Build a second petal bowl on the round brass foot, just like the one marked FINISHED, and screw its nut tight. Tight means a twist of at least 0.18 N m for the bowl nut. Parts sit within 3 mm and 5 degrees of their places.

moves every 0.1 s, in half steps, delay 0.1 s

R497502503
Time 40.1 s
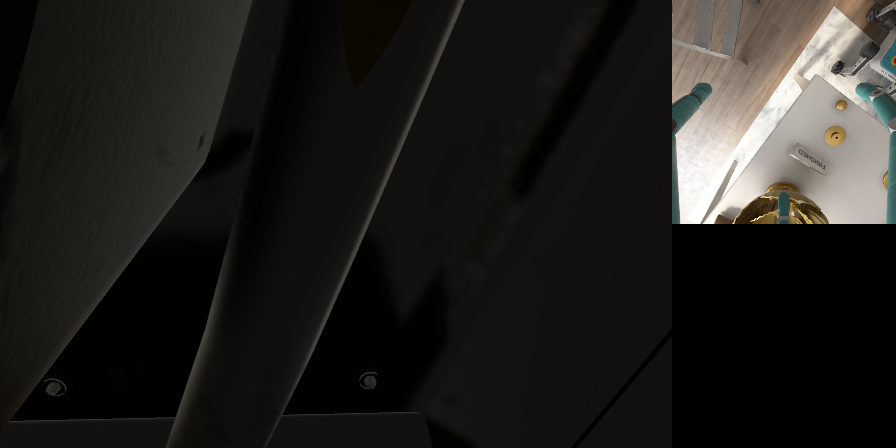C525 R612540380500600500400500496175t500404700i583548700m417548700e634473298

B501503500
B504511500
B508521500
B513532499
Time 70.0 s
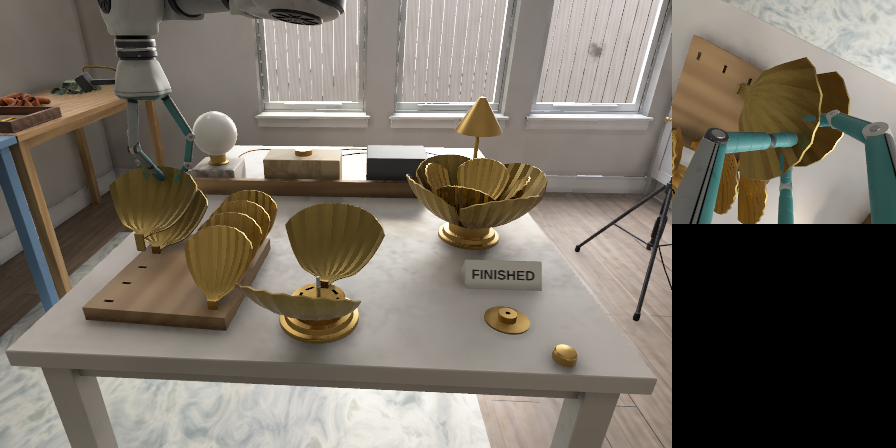C525 R423561433499600497521504598034t500511689i525516700m476517700e493487384

R622416438498558498500
R631428432498564498500
R636442429499566496500
R637452425499568496500
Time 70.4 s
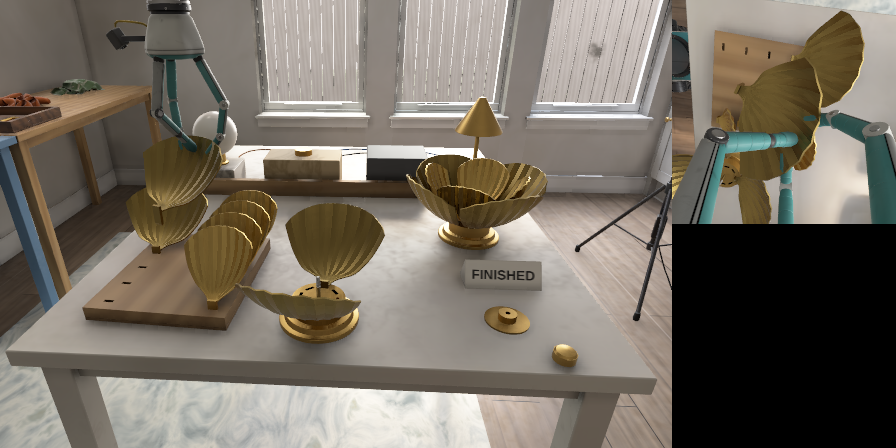C525 R446547422499600498554502584034t500511689i525516700m476517700e517481375

R639464423498570498500
R639474423498570498500
R641484422498570498500
R641492422498570498500
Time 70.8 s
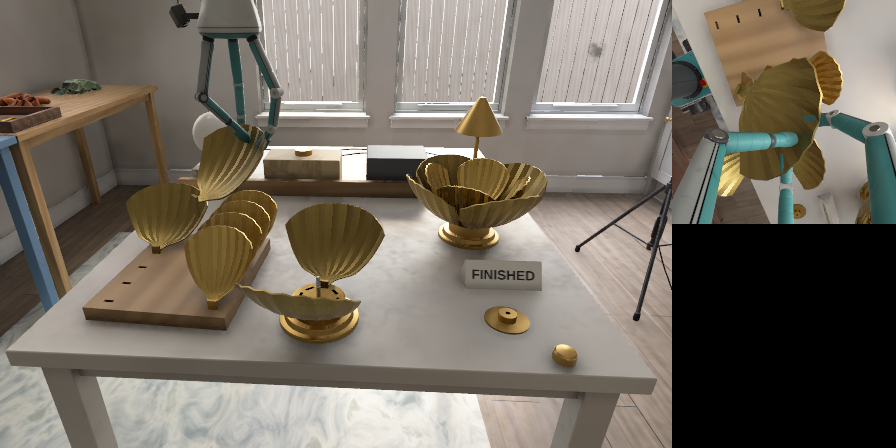C525 R470542408499600499583501556034t500511689i525516700m476517700e538478357

R643502422500572498500
R641512422500570498500
R639526423500570498500
R636542427498568498500
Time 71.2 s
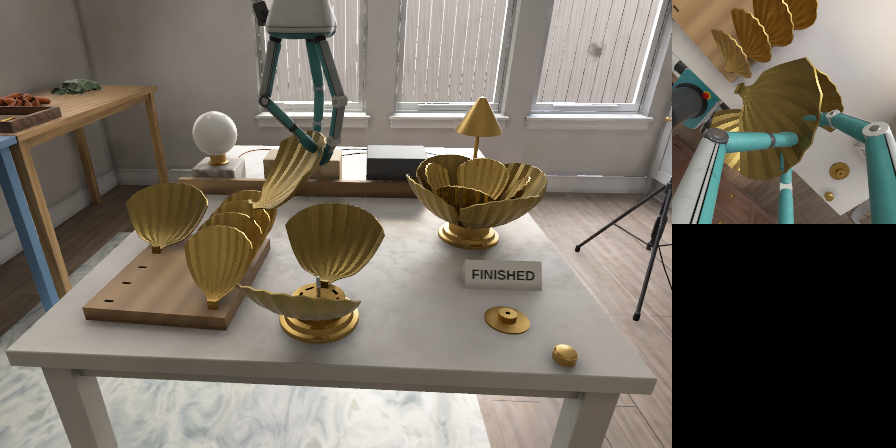C525 R495543394499600500599501516034t500511689i525516700m476517700e554474333

R627566433498562498500
R611586440498554498500
R583598454500540498500
R553596471500528500500
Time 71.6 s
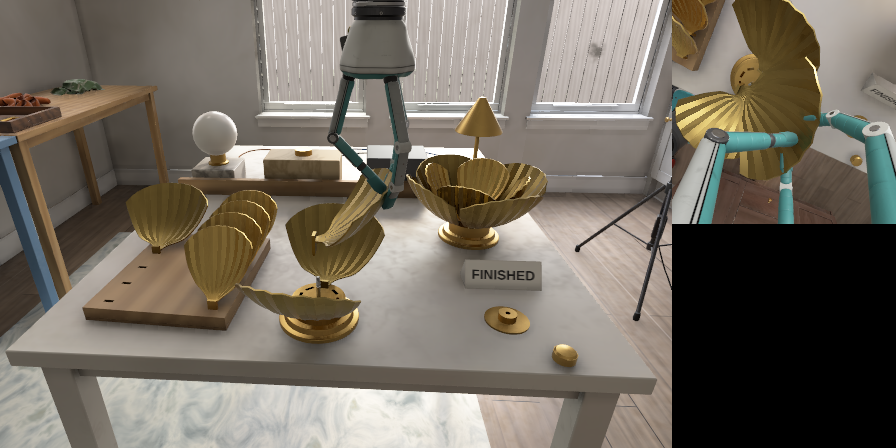C525 R516556383500600500598500483034t500511689i525516700m476517700e561471313

R527580487
R511558496500506500500
R502534500
R498516502
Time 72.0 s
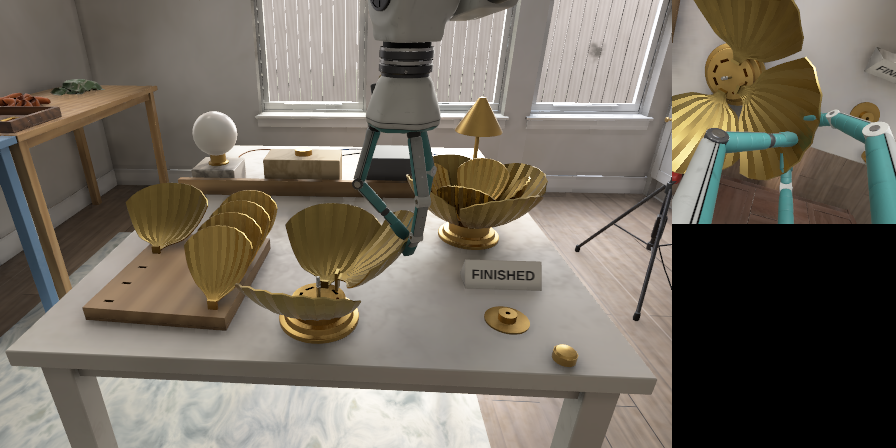C525 R519567381500600500597500476034t500511689i525516700m476517700e561471311

hold
hold
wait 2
R497504503500502500500
R498508502498504500500
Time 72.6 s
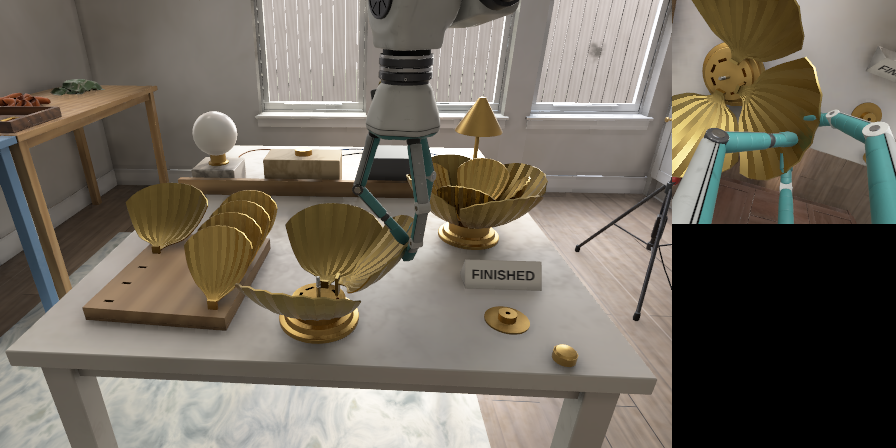C525 R519568381500600500597500476034t500511689i525516700m476517700e561471311

R498512502
R498512502
R497514503
R498514502
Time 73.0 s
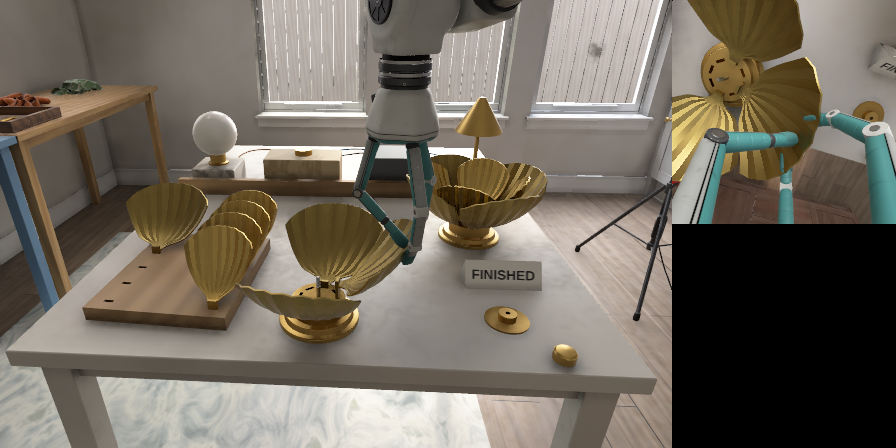C525 R519569381500600499597500475034t500511689i525516700m476517700e561472312

R498516502
R498516502
R497516503
R495516503
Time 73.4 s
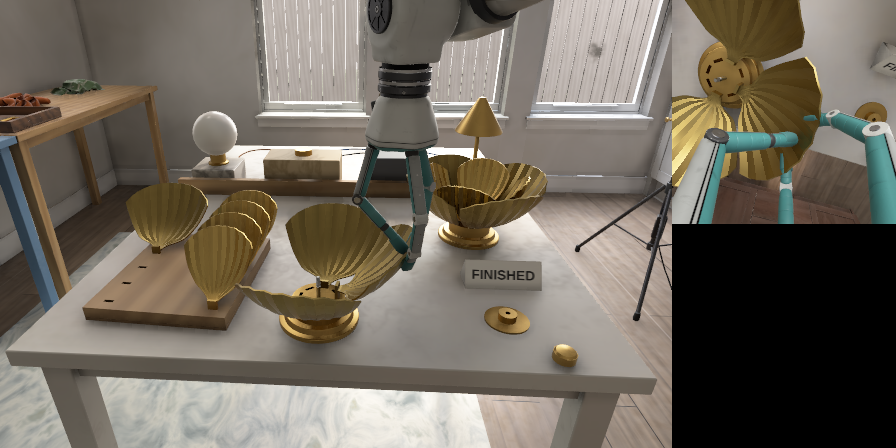C525 R519572381500600499597500475034t500511689i525516700m476517700e561473312

R495516503
R495516503
R497516503
R497514503
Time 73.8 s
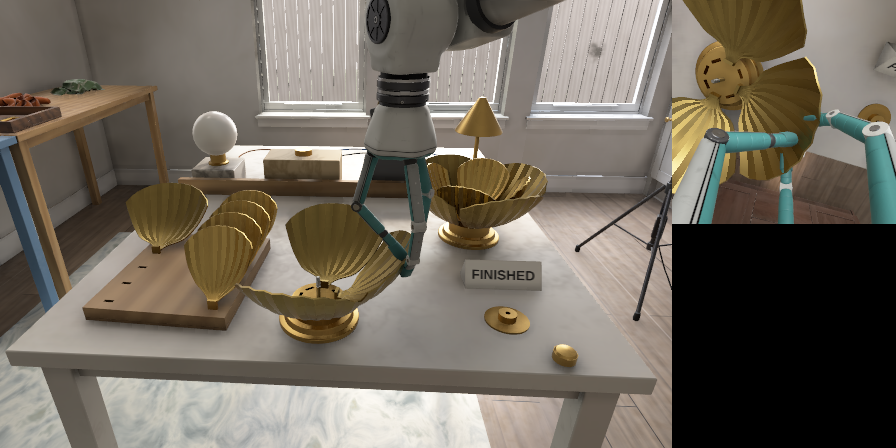C525 R519574381500600499597500475034t500511689i525516700m476517700e560473313

hold
hold
hold
Rt500510496i499498500m501497500
R498502502t500503499i500499500m500499500
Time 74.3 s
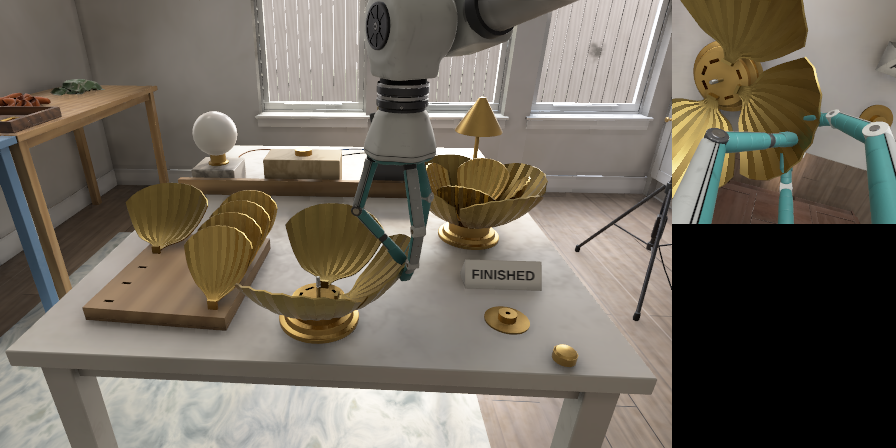C525 R519575381500600499597500475035t500511689i525517700m476518700e560474313

Rt500499500i501500500m499500500
Rt500498500
Rt500498500i502499500m498499500
Rt500498500i502500500m498500500
Rt500489502i506502499m495502499
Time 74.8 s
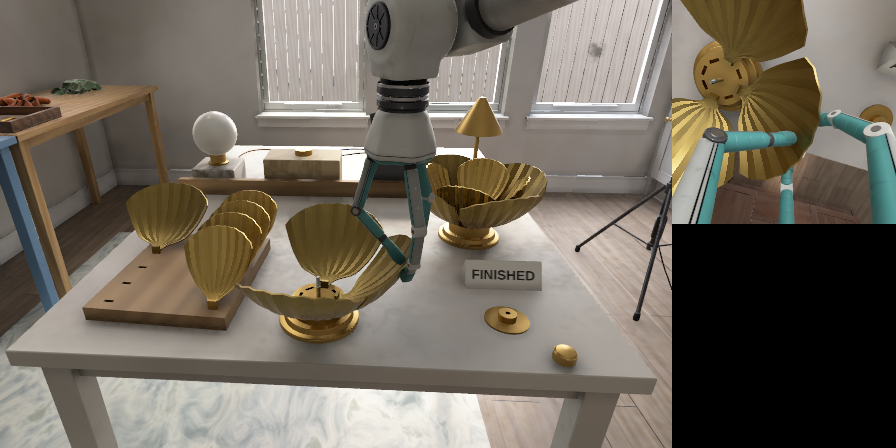C525 R519575381500600499597500475036t500509690i526518700m474519700e560474313

Rt500469507i511504499m489504499
Rt500462508i513506499m486505499
Rt500471506i509504500m490503500
Rt500485502i503501500m497501500
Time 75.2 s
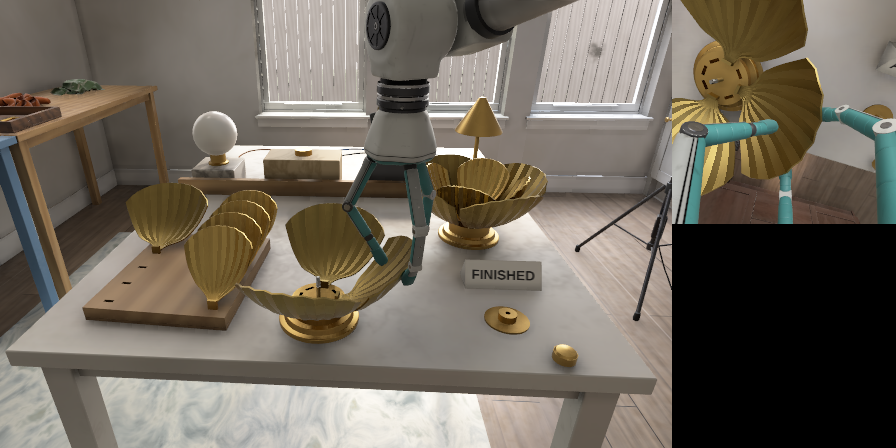C525 R519575381500600499597500475066t500472698i539523699m461523699e560474313

Rt500494501i499499500m501499500
Ri497498500m503498500
Ri496498500m504497500
Rt500499500i496498500m504497500
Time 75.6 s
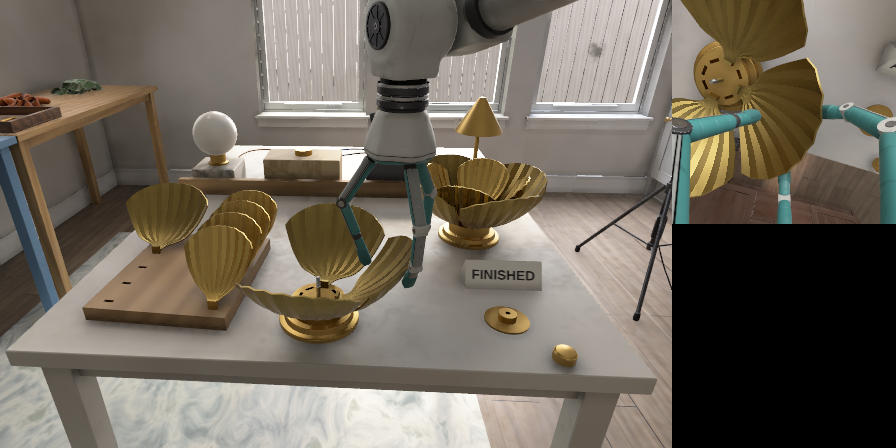C525 R519575381500600499597500475072t500463699i539522699m462523699e560474313

Ri496498500m504497500
Ri496498500m504498500
hold
hold
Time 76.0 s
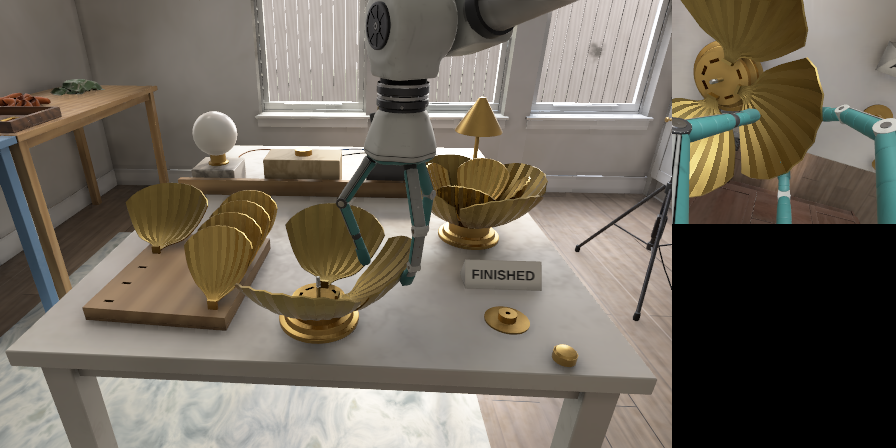C525 R519575381500600499597500475064t500462699i533520699m467520700e560474313

R500502502m501499500
R504498501
R513480499m501499500
R521460496
R523442497500498500500
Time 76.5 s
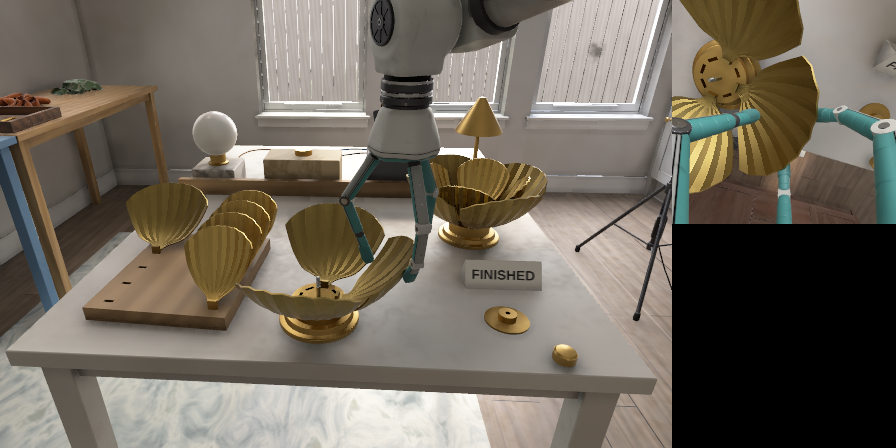C525 R521572381500600499597500475063t500462699i533520699m467519700e561472311

R517436497500490500500
R479442510500470500500
R441454520502448498500
R397468533504424499500
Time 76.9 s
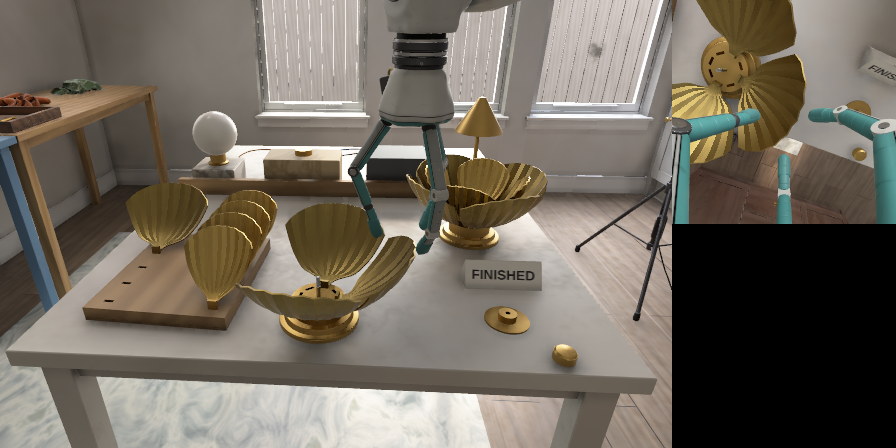C525 R520562381500600500599500489063t500462699i533520699m467519700e561470310

R370480542505408497500e487518561
R353492544505398497500
R349498547505396495500
R347506545505396495500
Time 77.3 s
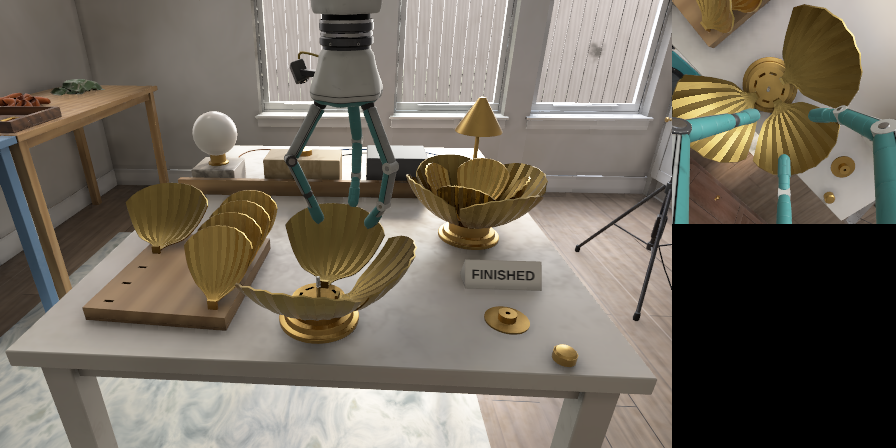C525 R497559388501600504589498545063t500462699i533520699m467519700e556476327

R347510545505396495500
R349516545506398493500
R355520545506402493500
R371526540506412493500
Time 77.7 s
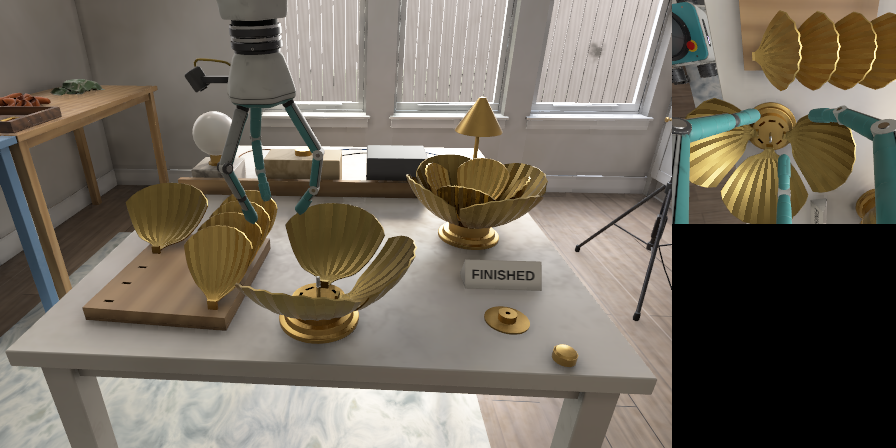C525 R471561396501600507547493588063t500462699i533520699m467519700e544484348

R393528532506426493500e451516559
R426530523505450495500e471510533
R456530513502470498500e490504510
R480524508
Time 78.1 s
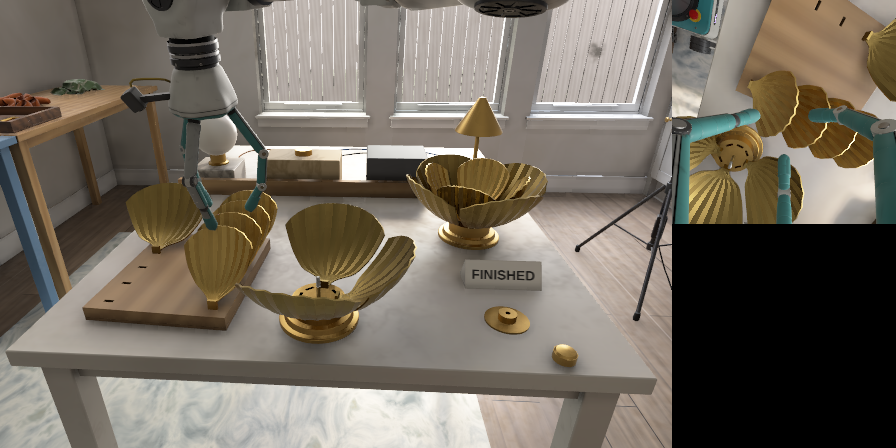C525 R456565401502599510514489598063t500462699i533520699m467519700e534487359

hold
hold
hold
hold
R497520497
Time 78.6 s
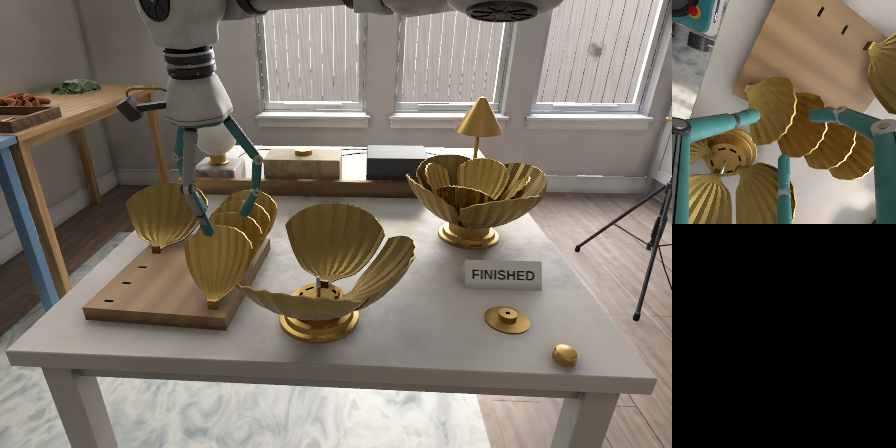C525 R456567401501599510512490599063t500462699i533520699m467519700e534487360

R498538491
R497550487
R497548487
R496540491
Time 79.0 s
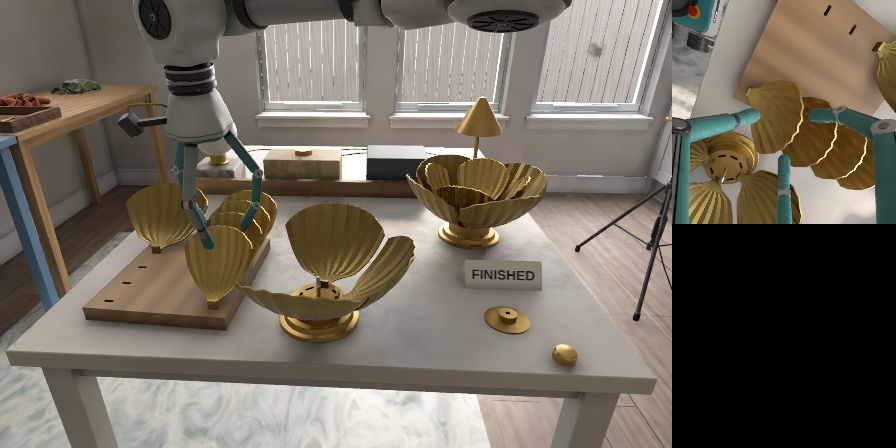C525 R455573399501599510512490599063t500462699i533520699m467519700e533490359

R497530493500498500500
hold
hold
R498504502
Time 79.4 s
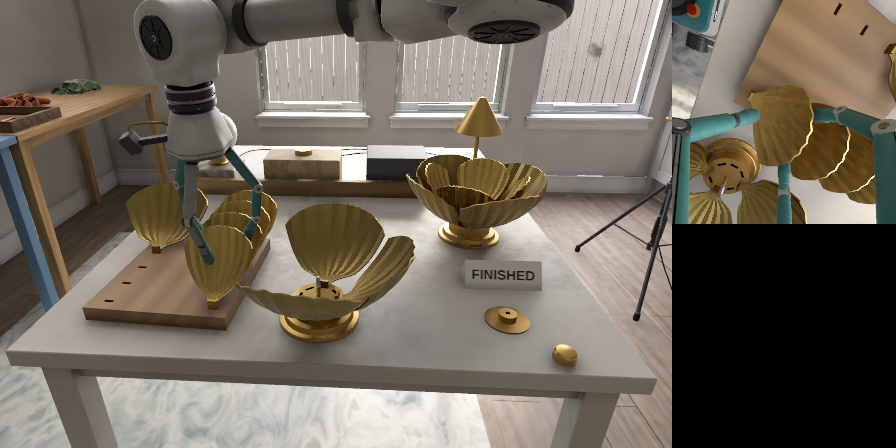C525 R455577397501599510511490599063t500462699i533520699m467519700e533491358

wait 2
Rt500509502i489493500m511493500
Rt500518497
Rt500520496i491494500m509495500
Rt500520495
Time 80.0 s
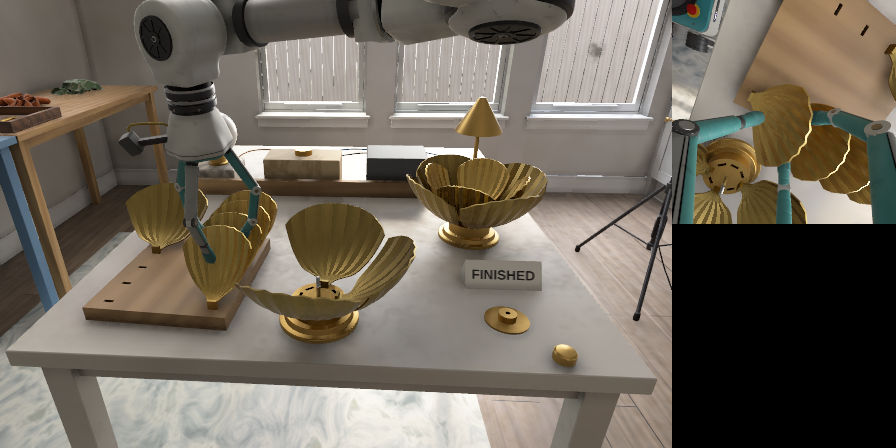C525 R455577397501599510511490599039t500476698i523514699m477513700e533491358

Rt500516496
Rt500514496
Rt500513497
Rt500512497
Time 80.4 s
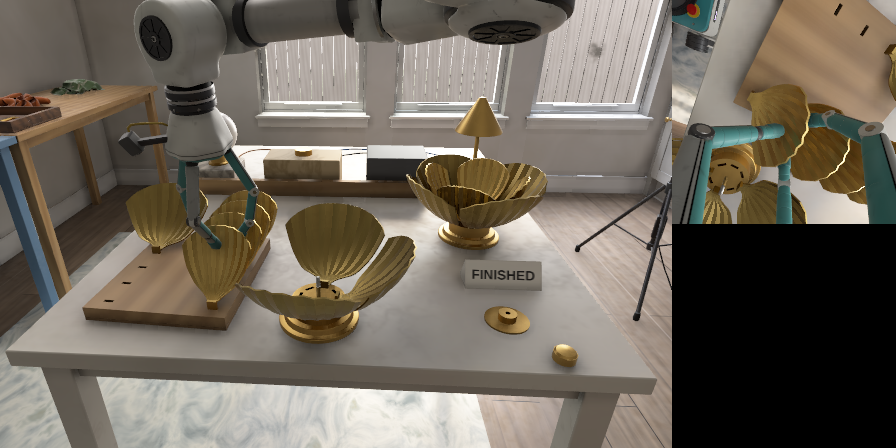C525 R455577397501599510511490599022t500498692i522513699m479512700e533491358

Rt500512497
Rt500513496i499499500
Rt500513495m501497499
Rt500515493i498495499m501494498
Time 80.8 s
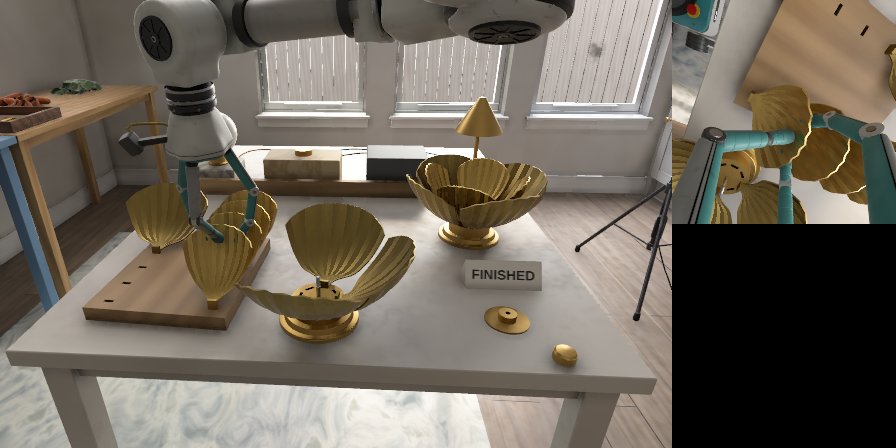C525 R455577397501599510511490599029t500509691i522515700m478516700e533491358

Rt500516491i497490499m502490498
R497498503t500517489i497486498m502486497
R497482503t500517489i496482497m503482497
R499460504500502500500
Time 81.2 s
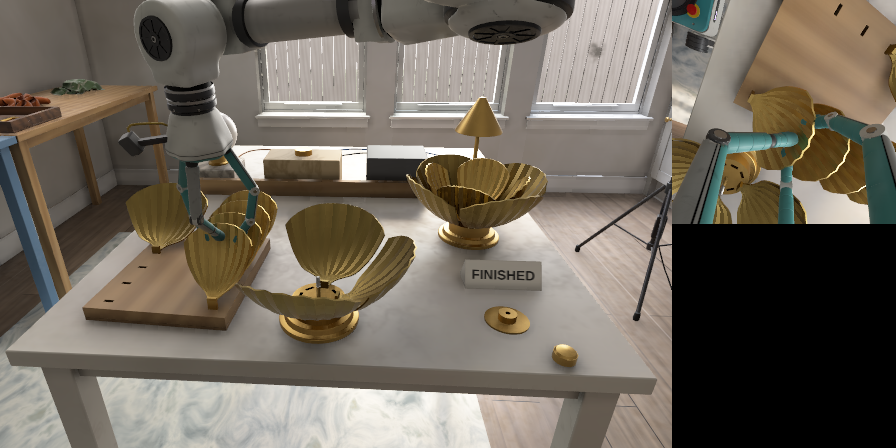C525 R455576397501599510511490599032t500512689i522516700m478516700e533491358

R511440498498518500500
R524428491498538502500t500512495i499496499m501496500
R543432481493568503500t500513495i498493499m502493500
R559438472493594505500t500513494i497490497m503490499
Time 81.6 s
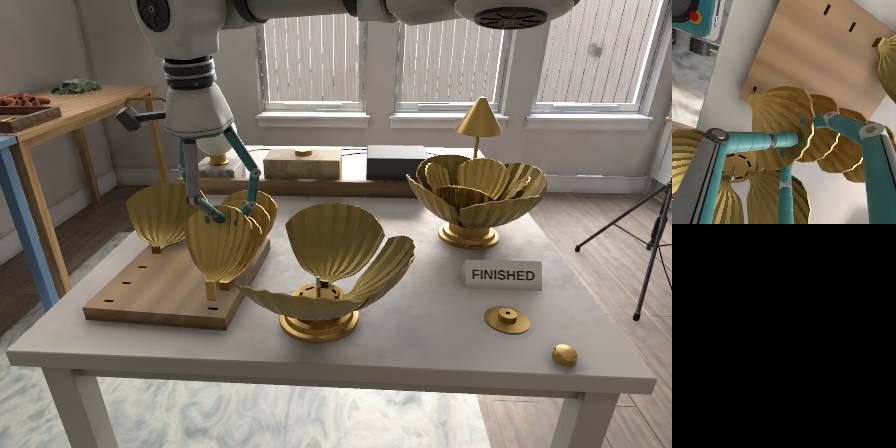C525 R458566396501600510524490597032t500512690i522517700m478517700e537487356

R573452466491612504500t500515492i497484497m505484498
R578462461491618502500t500517489i496481496m506481496
R576472459492620500500i493480495m507480495
R576478461492622498500
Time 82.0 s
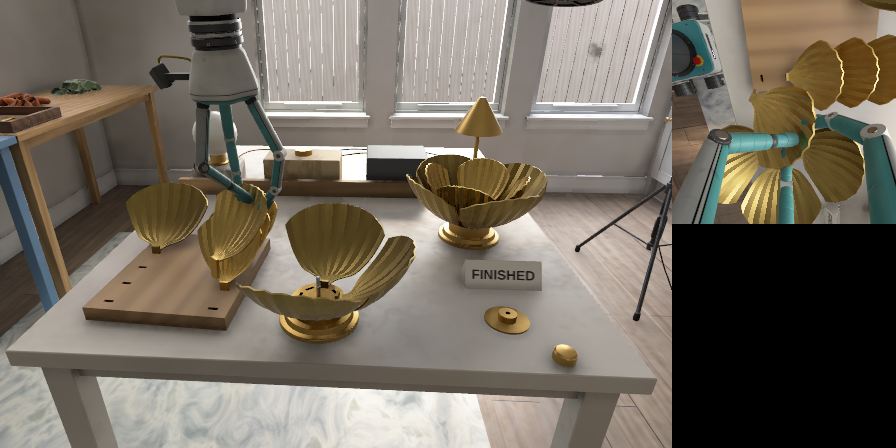C525 R471557390503600503578495563032t500512690i522516700m478516701e545483346

R576486461493622496500
R576492461493622494500e554464409
R576502459493622492500
R576508461496622489500
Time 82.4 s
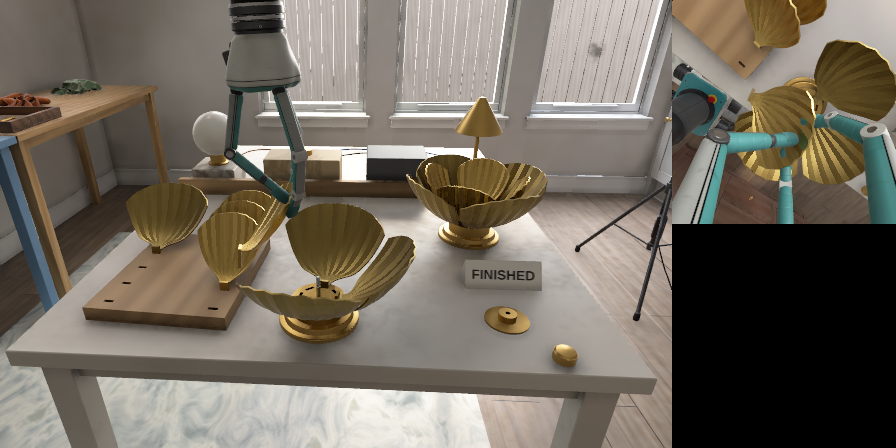C525 R484554382505600497600495495031t500512690i522516700m478515700e552479335

R574520461497618487500
R569530464497612487500
R560546470497594487500
R546556477498574489500
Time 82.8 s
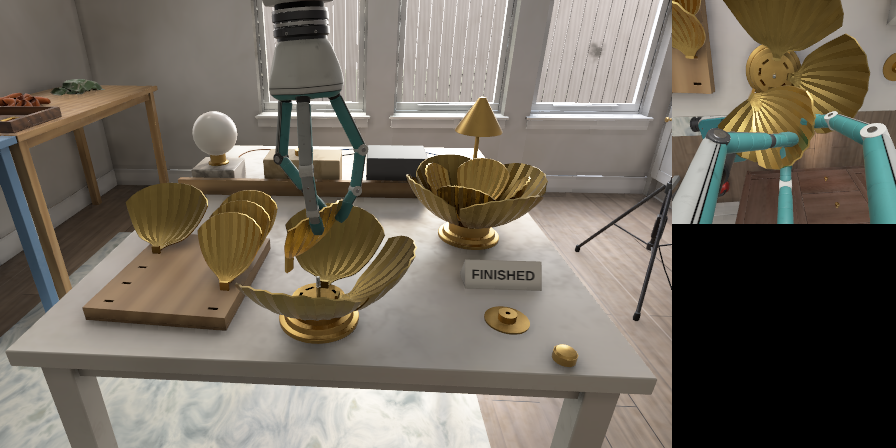C525 R497558374507599490573488433031t500512689i522516700m478515700e557477325

R528556485498546491500
R513546495499524496500
R504528501
R500514502500504500500
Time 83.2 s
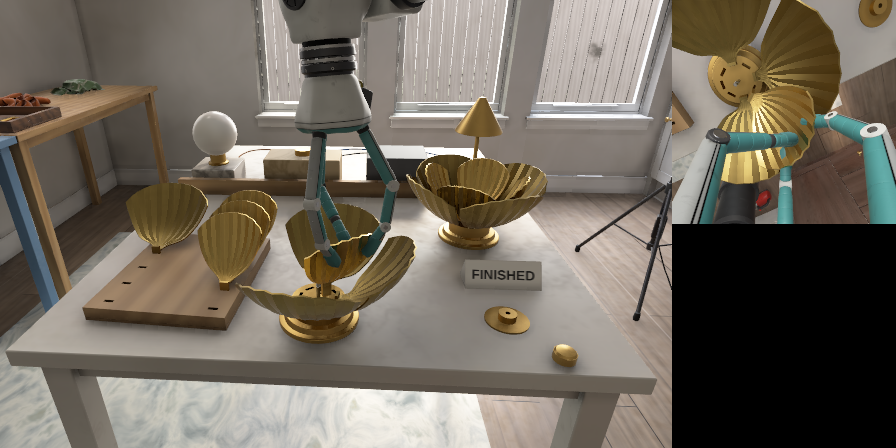C525 R503566371508599487552485416031t500512689i522516700m478515700e557478323

hold
hold
hold
hold
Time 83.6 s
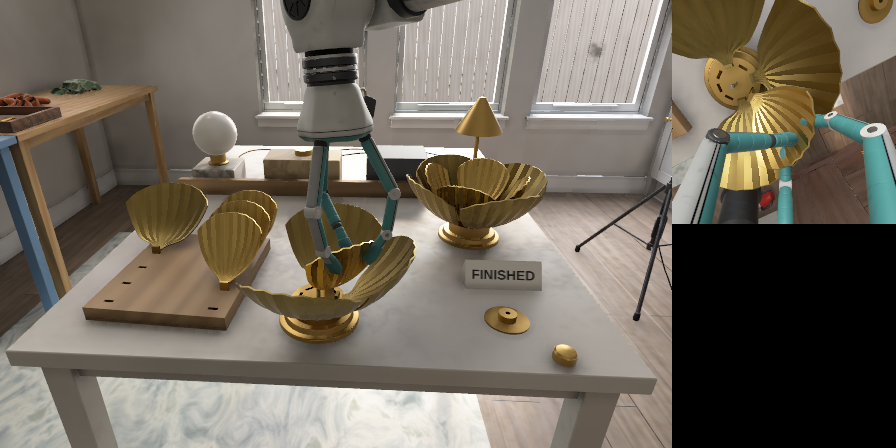C525 R503567371508599487551485415031t500512689i522516700m478515700e557478323

R497506503498498500500
R497510503
R497512503
R497514503498498500500
R497514503
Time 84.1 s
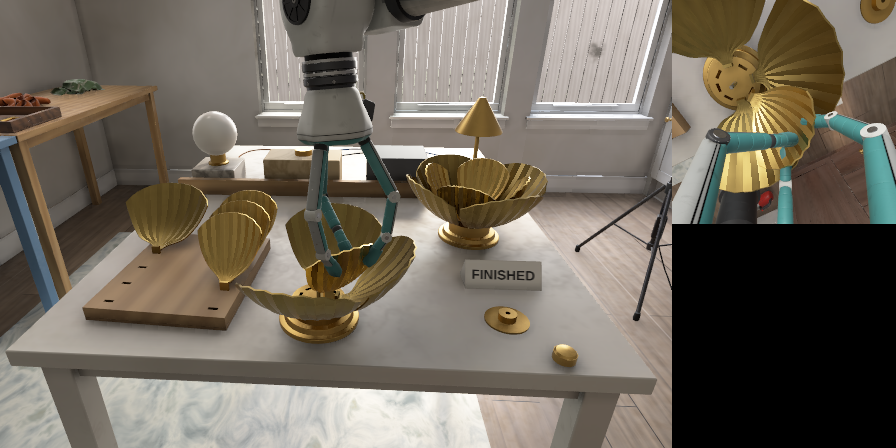C525 R503568371508599487552484416031t500512689i522516700m478515700e557479324

R497516503
R497516503
R497516503
R497516503
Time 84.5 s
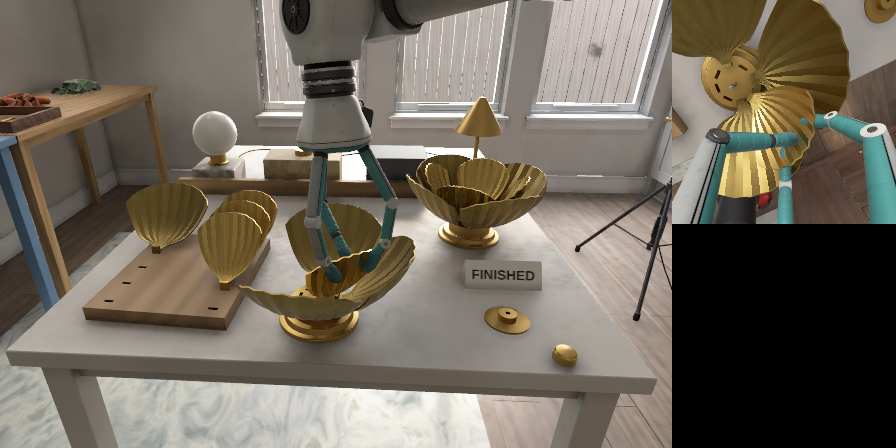C525 R502571371508599486552484416031t500512689i522516700m478515700e557480324

R497516503
R497516503
R497516503
R497516503
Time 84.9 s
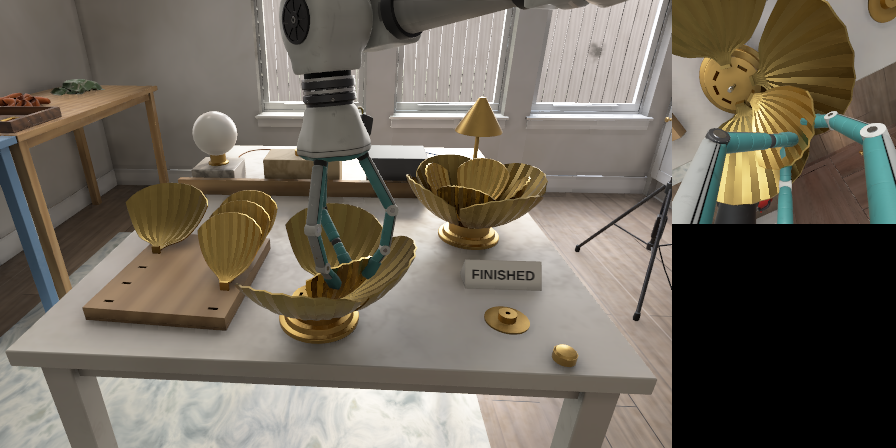C525 R502573371508599486552484416031t500512689i522516700m478515700e556481325

hold
hold
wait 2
Rt500505498i499498500m501498500
R500502502t500499500i500500501m501500500
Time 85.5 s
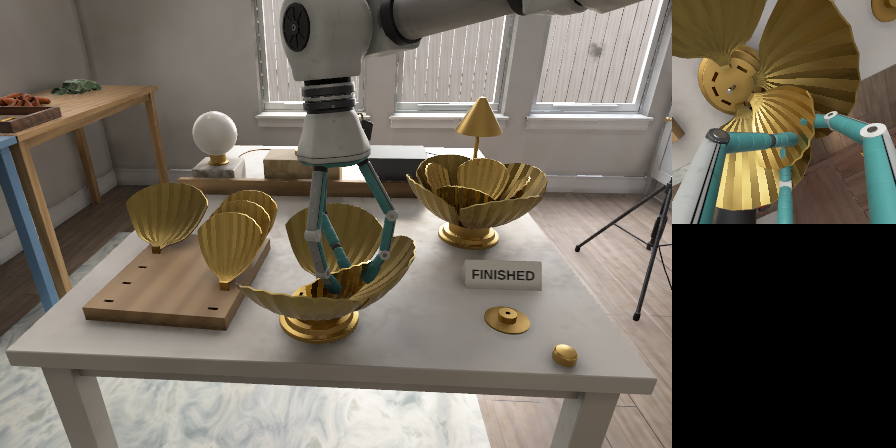C525 R502574372508599486552484416032t500512689i522516700m478516701e556481325

R500502500i501500500m499500500
R500500498t500498500i501500499m498500499
R504482489t500498500i502500499
R510460482t500498500i503501500m497501500
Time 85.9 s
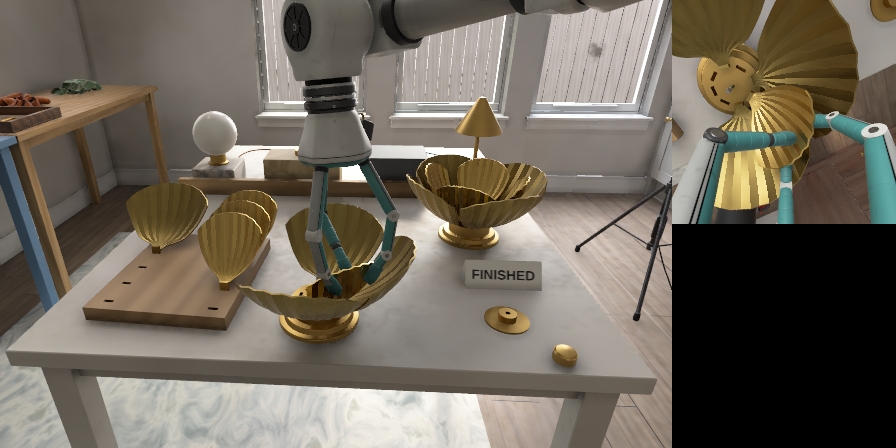C525 R503574371508599486552484416033t500509690i524518700m476517700e557480324

R511440478500496502500t500479505i508502500m493502500
R506436483500486502500t500468508i512504500m490504500
R485444505501460506500t500461507i514506499m487506499
R461456530500432510500t500476504i508503500m493503500
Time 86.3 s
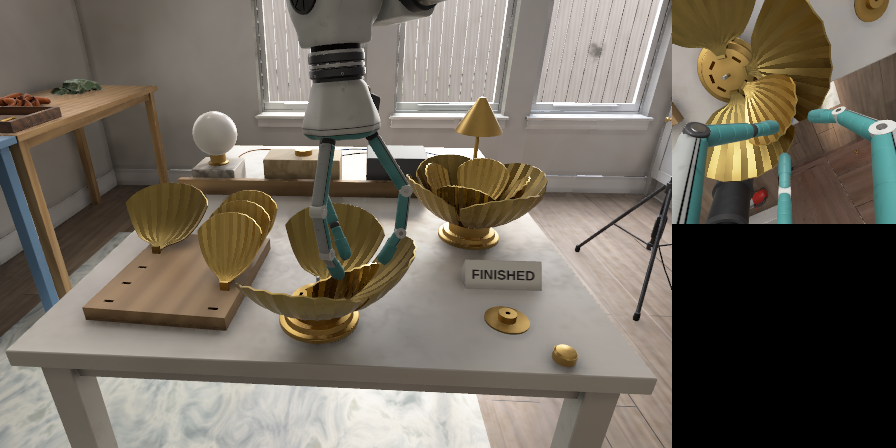C525 R504563368508599487559485421060t500475698i536522700m465521700e559476319

R436470558501406513500i502501500m498500500e492502529
R421480573501388513500t500497501i498498500m502498500e486508548
R415490582504378511500i497498500m503498499e477514559
R413498584504374511500t500499500i496498500m504498500e473512562
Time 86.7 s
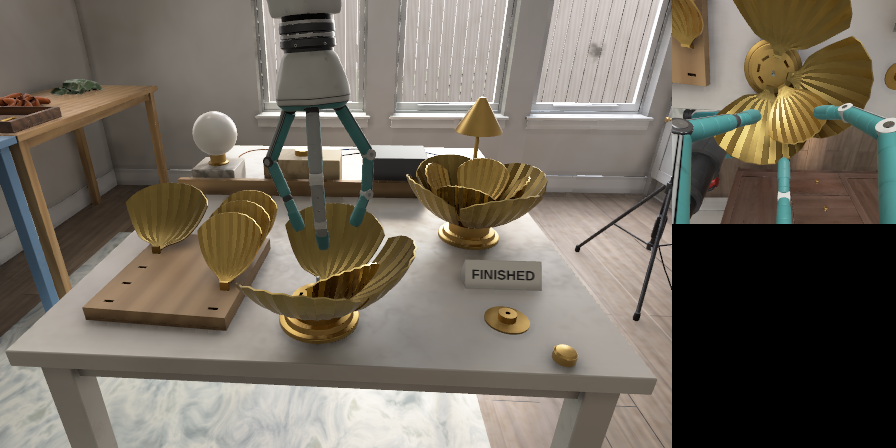C525 R492558379506600493595492470069t500463700i538522700m464521700e554479331

R413504584506374509500t500499500i496498500m503498500
R412506586507374508500i496498500
R413510584507374504500
R412512586508374502500i499499500
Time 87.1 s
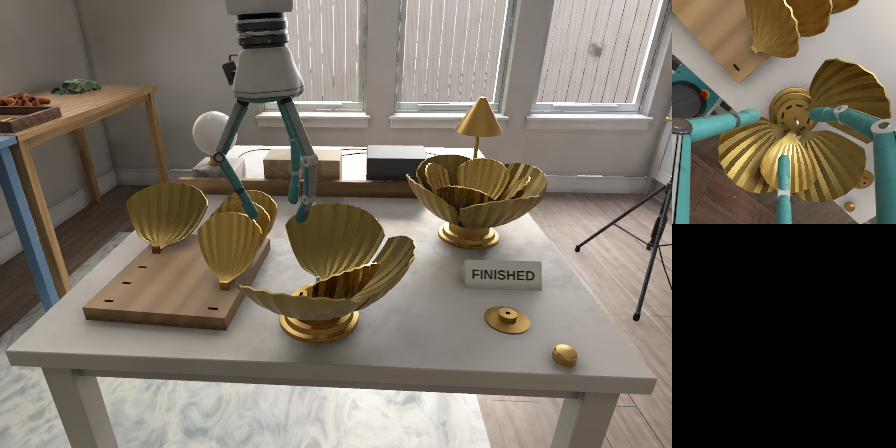C525 R477559393504600500590496543064t500462700i533520700m467519700e545483346

R413516584508376500500
R415520582511380498500
R423524572509392496500
R436528560509410496500
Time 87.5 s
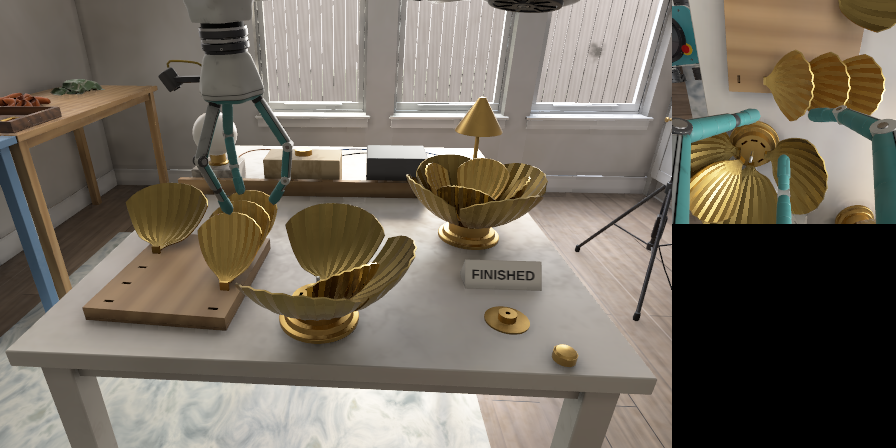C525 R463562407502600507541492591064t500462700i533519700m467519700e535486359

R456530544507436497500
R474530527504462499500
R487524514502482498500
hold
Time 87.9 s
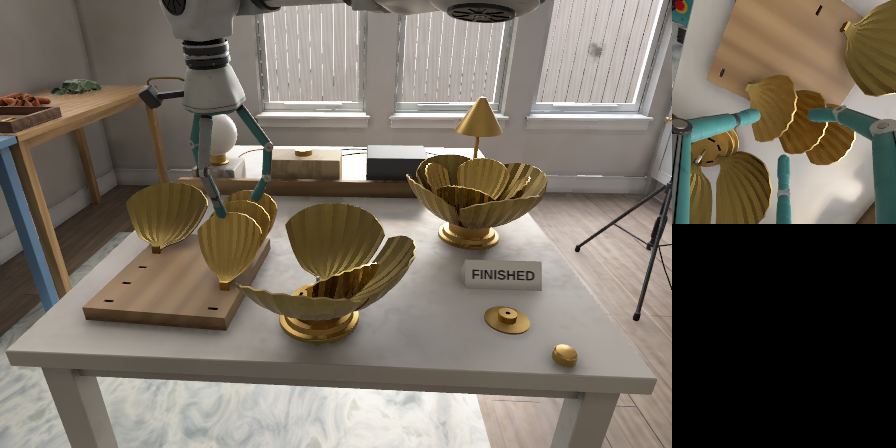C525 R457566413501599510512490599064t500462700i533519700m467519700e530488363

hold
hold
hold
R499520496
R498536491
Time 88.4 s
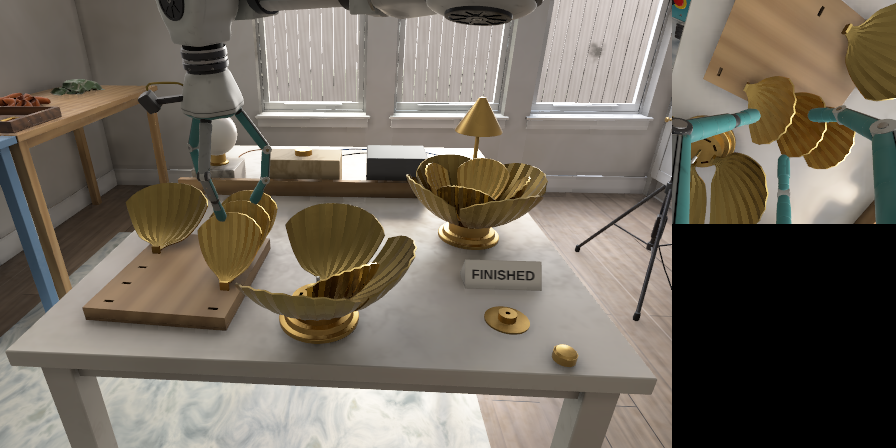C525 R457567413501599511511489599064t500462700i533519700m467519700e530488363

R497550485
R497548487
R496540489
R497530493
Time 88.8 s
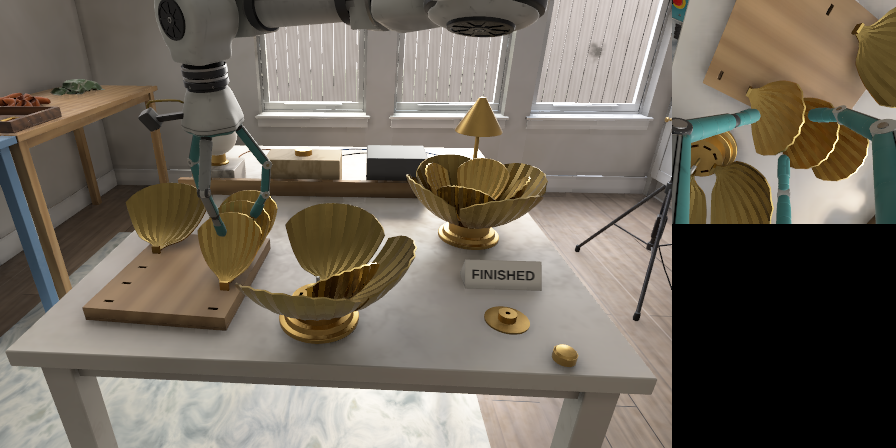C525 R457574411502599511511489599064t500462700i533519700m467519700e530491362

hold
R498510502
hold
hold
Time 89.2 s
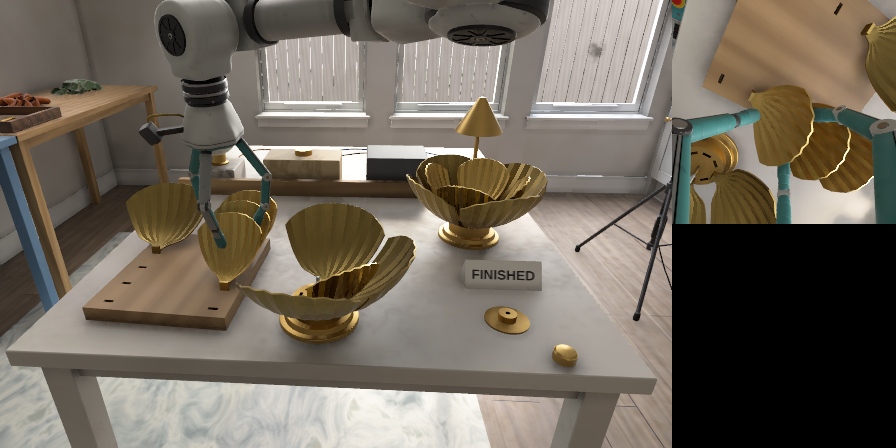C525 R457577410502599511511489599064t500462700i533519700m467519700e530492361

hold
Rt500513500i490494500m510494500
Ri488493500m512493500
Rt500520496
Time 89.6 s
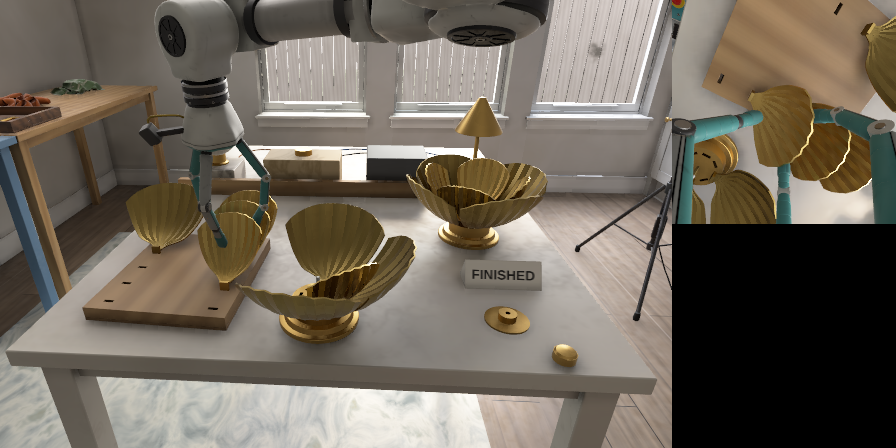C525 R457577410501599511511489599044t500473700i525515700m475514700e530492361

Rt500520495
Rt500519495
Rt500515496
Rt500514496
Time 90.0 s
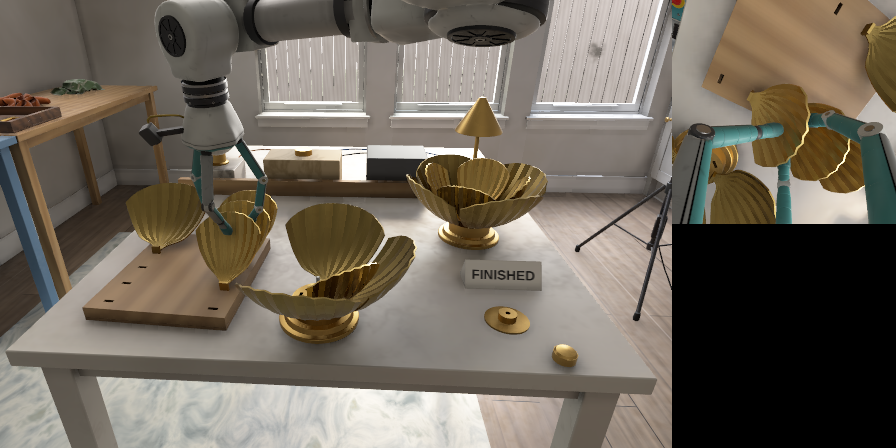C525 R457577410501599511511489599022t500497693i521512700m478512700e530492361

Rt500513496
Rt500513496
Rt500513495m501499499
Rt500514494i499496499m502496499
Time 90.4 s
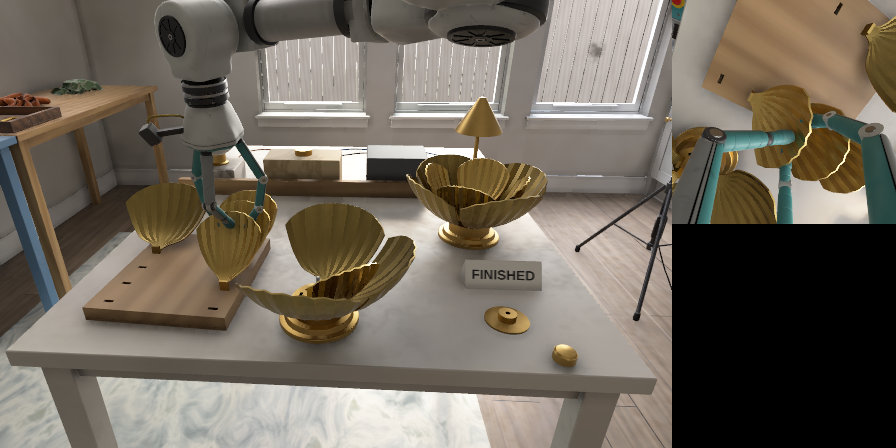C525 R457577410501599511511489599029t500509691i522516700m478516700e530492361

Rt500515492i498492498m503493498
Rt500516491i498488498m503488498
R498498502t500517489i497484497m504484497
R497482503i496482496m505481496
